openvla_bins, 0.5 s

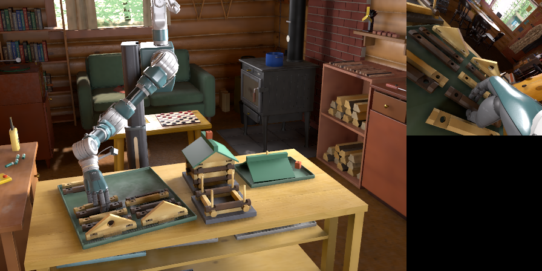R -365 259 1620, 3 94 34, 47 29 -83, 21, tips 15 27 124, 24 62 126, 7 64 125, -10 40 66, -21 39 60. Base. Camera 810, -2 -94 -34

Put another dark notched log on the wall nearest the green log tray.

143 101 119 128 114 123 6 129 139 124 127 124 126 127 121 126 128 128 125 128 129 126 128 128 128
